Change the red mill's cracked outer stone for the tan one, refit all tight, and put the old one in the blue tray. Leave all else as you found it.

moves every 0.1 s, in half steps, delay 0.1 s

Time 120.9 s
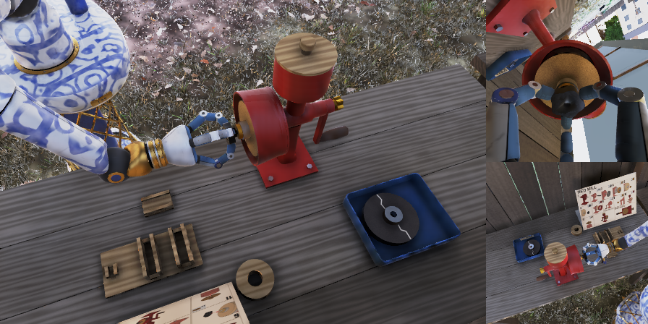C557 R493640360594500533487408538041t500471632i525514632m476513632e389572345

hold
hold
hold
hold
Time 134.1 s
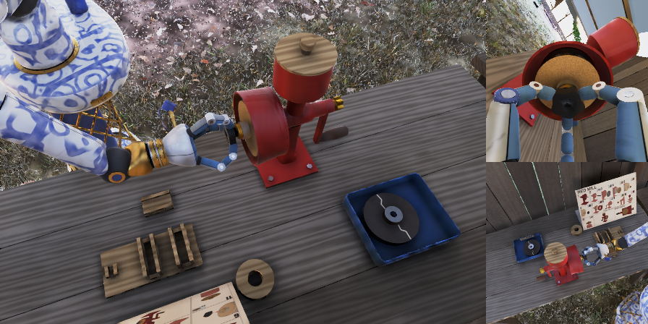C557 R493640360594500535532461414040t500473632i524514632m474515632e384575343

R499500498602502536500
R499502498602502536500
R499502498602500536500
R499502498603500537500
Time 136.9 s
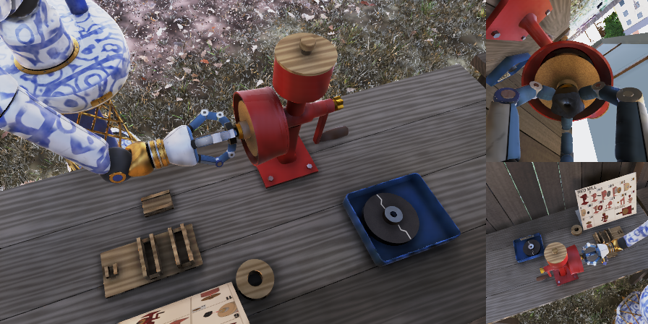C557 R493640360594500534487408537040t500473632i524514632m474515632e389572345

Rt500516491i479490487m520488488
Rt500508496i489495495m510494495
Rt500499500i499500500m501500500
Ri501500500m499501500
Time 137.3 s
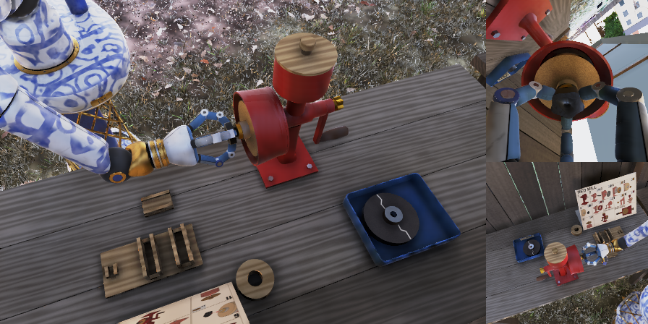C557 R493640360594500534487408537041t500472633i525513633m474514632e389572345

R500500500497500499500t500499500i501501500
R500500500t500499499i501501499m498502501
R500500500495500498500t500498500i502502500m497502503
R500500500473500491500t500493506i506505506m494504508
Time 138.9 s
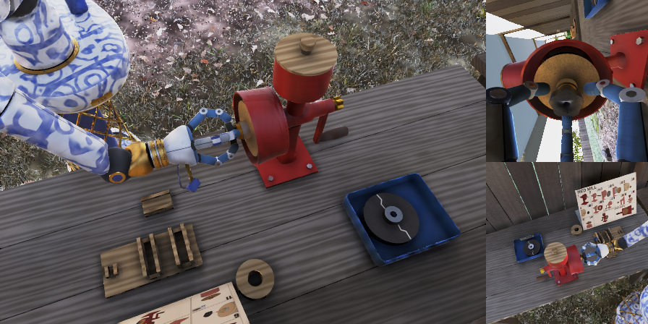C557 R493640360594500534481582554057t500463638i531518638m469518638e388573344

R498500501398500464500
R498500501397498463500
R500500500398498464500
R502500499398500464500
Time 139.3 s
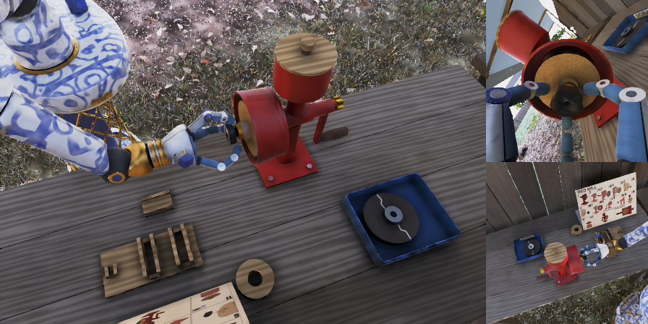C557 R493640360594500534510595472057t500463638i531518638m469518638e387573344

R501500502397500463500
R500500500397500463500
R500500500397500463500
R500498500397500463500
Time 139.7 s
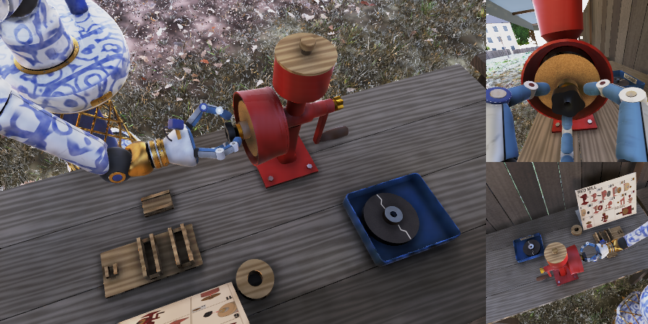C557 R493640360594500534531543415057t500463638i531518638m469518638e386574343

R500498500398500464500
R498500501398498464500
R498500501398498464500
R500500500397500463500
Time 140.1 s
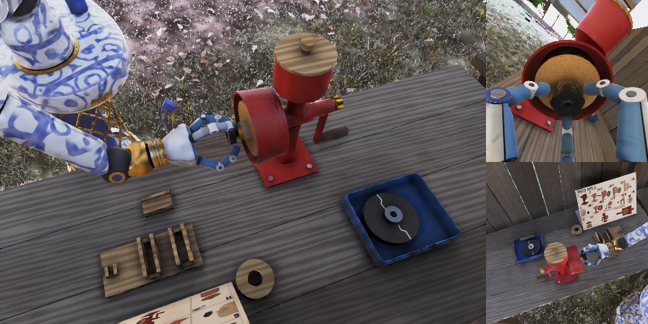C557 R493640360594500534533474409057t500463638i531518638m469518638e385575343

R500500500398500464500
R500500500398500464500
R500498500401500466500t500502498i498499497m502499497
R500498500415500469500t500505495i496498495m504497495
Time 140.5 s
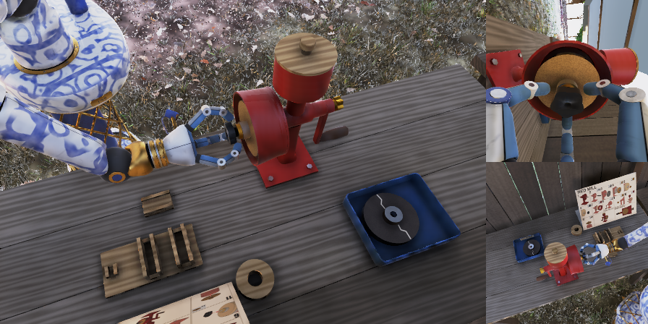C557 R493640360594500534513408464056t500464638i531518638m469518637e383576342

R500500500435498476500t500505495
R500500500465500488500i496498497m504498497
Ri497498499m504498499
Rt500501500i497498499m500501500
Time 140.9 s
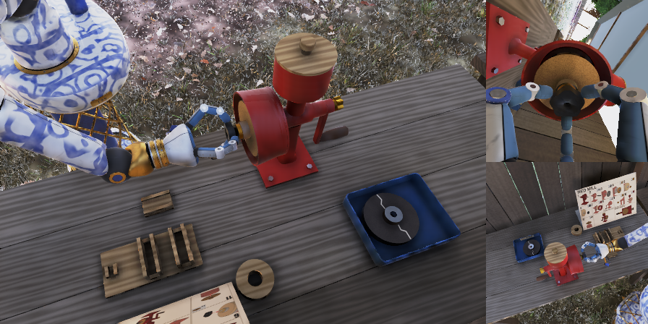C557 R493640360594500534502400493046t500468633i526515633m473515633e382577342

Rt500502500i495497500
Rt500503500i499500500
R500500500505500502500t500503500
R500500500525500510500t500498501i498499499m501499500
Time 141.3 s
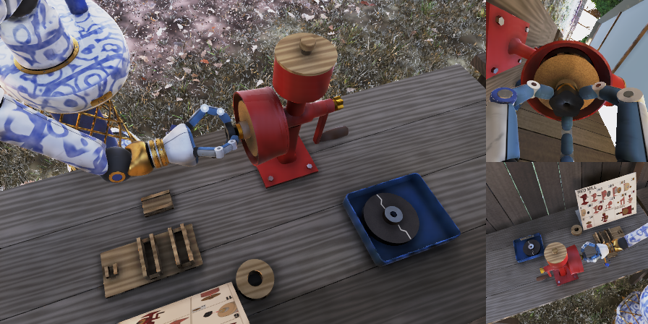C557 R493640360594500534503400493045t500470633i525514633m472516633e382577342

R500500500550500517500t500504498i489493494m509494496
R500500500572500526500t500511494i481489488m518489490
R499500498587500531500t500516491i476487483m523487485
R499502498592500533500i477489484m521488486
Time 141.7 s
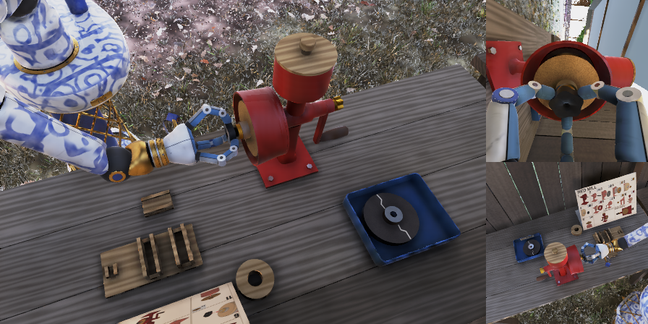C557 R493640360594500534520418445040t500472632i524512632m474515632e383576342

R499502498595500534500t500514493
R497502499597500535500m520488487
R497502499595500534500
R497502499595500534500t500513493
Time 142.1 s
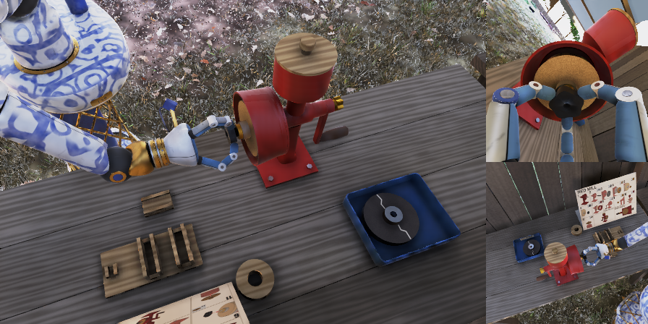C557 R493640360594500534533472410040t500473632i524512632m475515632e385575343

R497502499595500534500
R498502501595500534500
R498502501595500536500
R496502501595500536500
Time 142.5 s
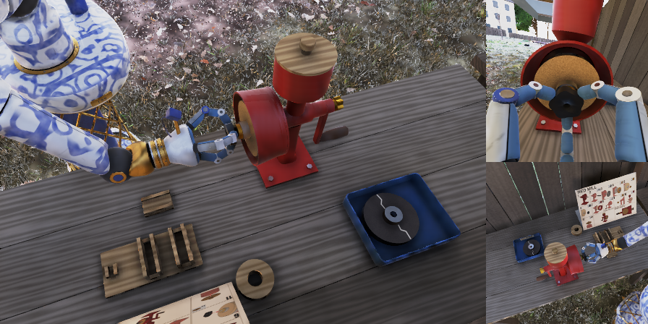C557 R494639360594500534529553421040t500473632i524512632m475515632e386574343

R496502501595502534500
R496502501595502534500
R496502501595500534500
R496502501595500534500
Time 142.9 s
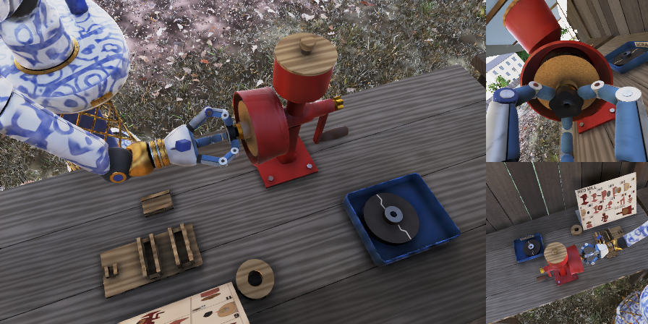C557 R494640360594500534508597477040t500472632i524512632m475515632e387573344

R496500501595500534500
R497500503595500534500i476491484
R497500503595500534500
R496500501595500534500
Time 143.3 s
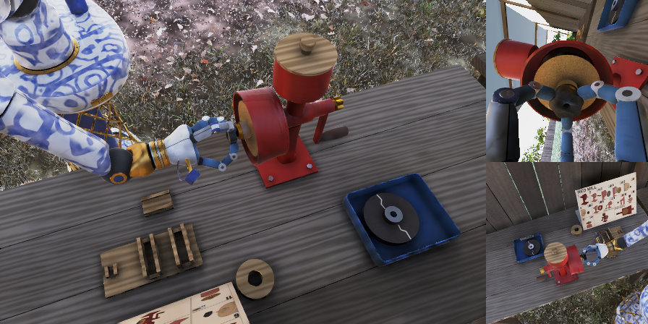C557 R494640360594500534486592538040t500472632i524512632m475515632e388573344

R496498501592500533500
R496498501580500529500
R496498501563500523500
R496498501535500512500
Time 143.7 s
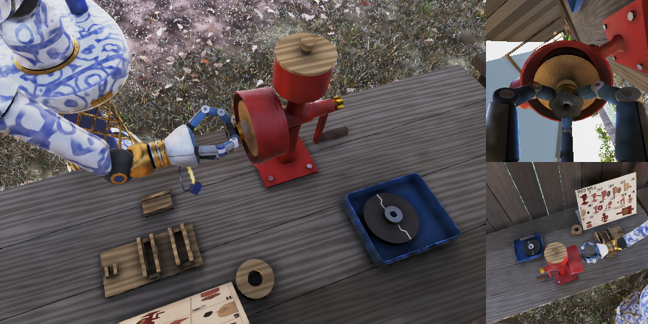C557 R494640360594500534470546583040t500472632i524512632m475515632e389573344

hold
hold
R496498501525500510500
R496498501553500520500
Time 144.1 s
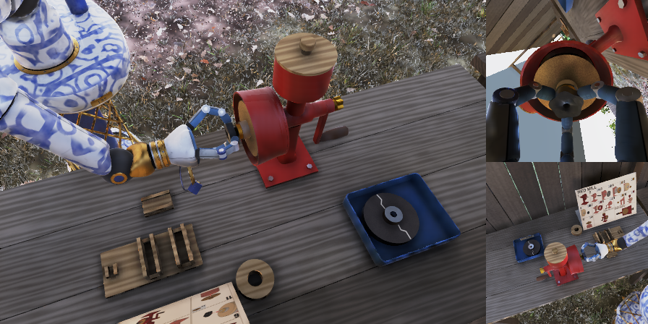C557 R494640360594500534468535588040t500472632i524512632m475515632e389573344

R496498501575500529500
R496498501590500532500
R496498501584500529500
R496498501567500523500i474494485
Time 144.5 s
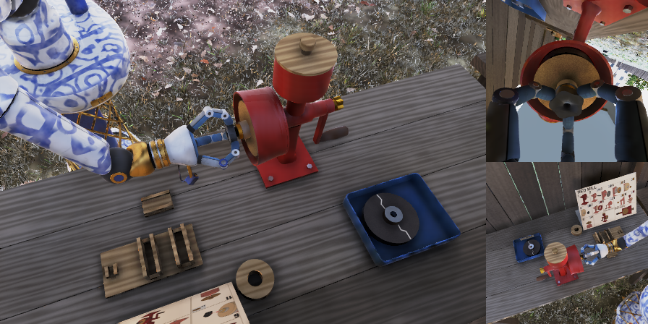C557 R494640360594500534467475591040t500472632i526510632m477516632e389572344

R496500501538500515500
R496500501516500507500i472497484m516485488
hold
Ri471498484m515483488
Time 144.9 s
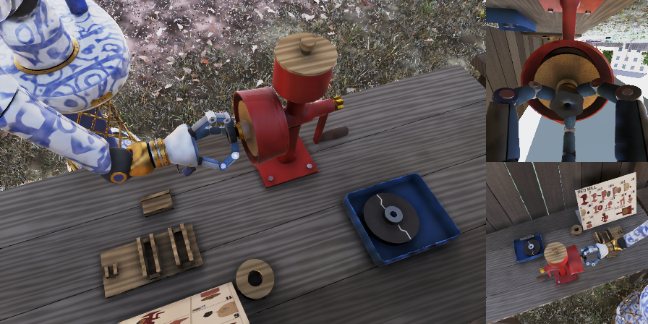C557 R494640360594500534470453583040t500472632i527509632m478518632e389572345

Rt500510496i477495488m512487492
Rt500503499i492499498m504495498
R496500501503500501500t500499500i500500501m500501500
Ri500501500m499501500
R498500501502500499500t500499499i501501499m499501499
R494500500t500498499i501502499m498500499
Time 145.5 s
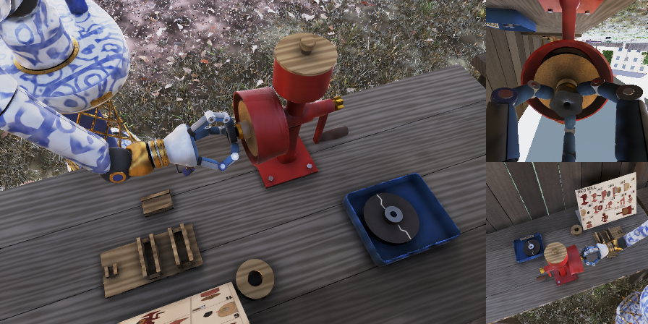C557 R493640360594500534470453583044t500470633i529508633m477519633e389572345

R488500496500500500500t500496502i504505503m495501503
R477498492t500491508i507509509m489503510
R466498490499500503500t500493508i505508508m491501509
R453496488499500509500t500497505i502506505m495500505
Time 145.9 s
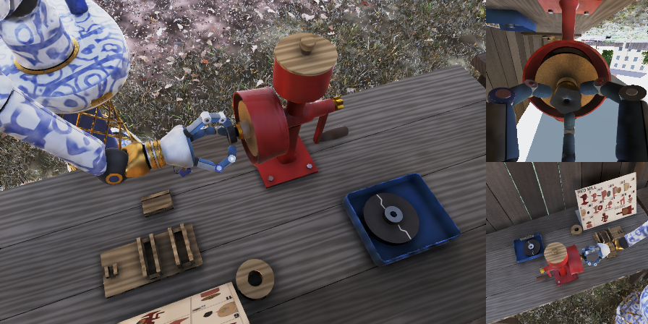C557 R491640359594500534470453583054t500465635i532513636m472521636e388571344

R441490486497500514500m499498501
R429480489495500519500
R422472494492500524500i499501500
R422462503491498527500t500499500
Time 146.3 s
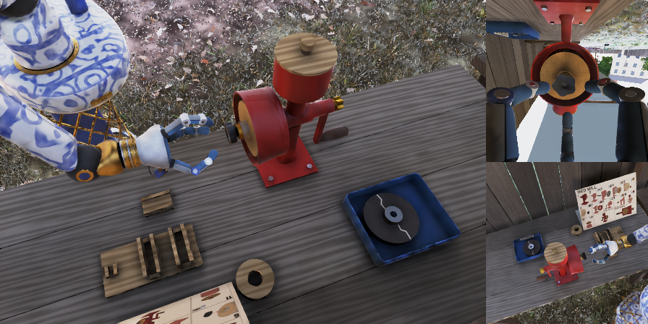C557 R476637356594513533477452585061t500462640i534519641m466520641e379555350

R427454511491498527500
R435454515492498523500
R446458517492498518500
R464468512496498512500
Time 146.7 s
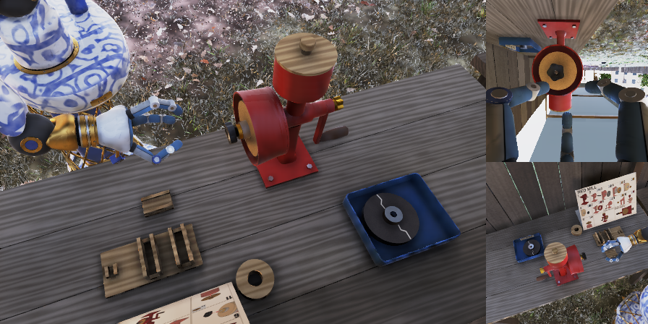C557 R462630358590530532484454587062t500462641i534520641m466520641e375539362

R478478511498498507500
R491490505500500504500
hold
R500500500
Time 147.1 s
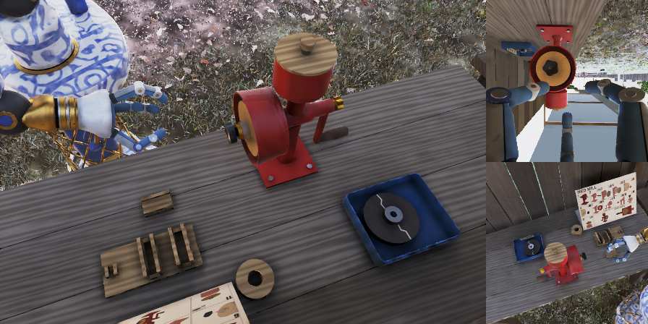C557 R456625360588537531488455588062t500462641i534520641m466520641e374531370

hold
hold
hold
hold
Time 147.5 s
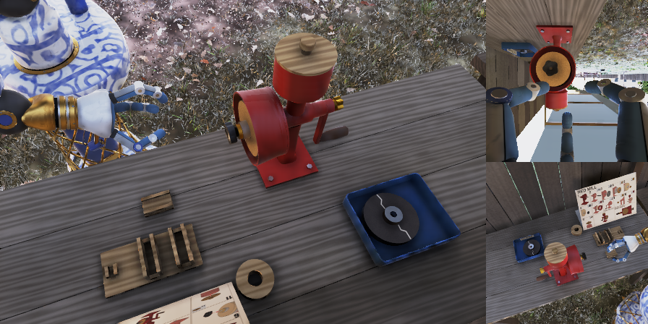C557 R456625360587537531488455588062t500462641i534520641m466520641e374531370

hold
hold
hold
hold
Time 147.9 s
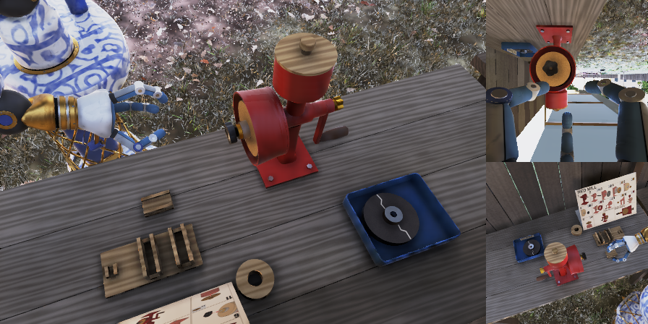C557 R456625360587537531487455588062t500462641i534520641m466520641e374531370

hold
hold
hold
hold
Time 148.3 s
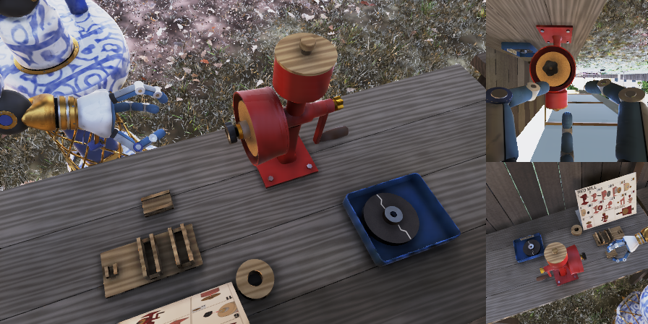C557 R456625360587537531487455588062t500462641i534520641m466520641e374531370

done
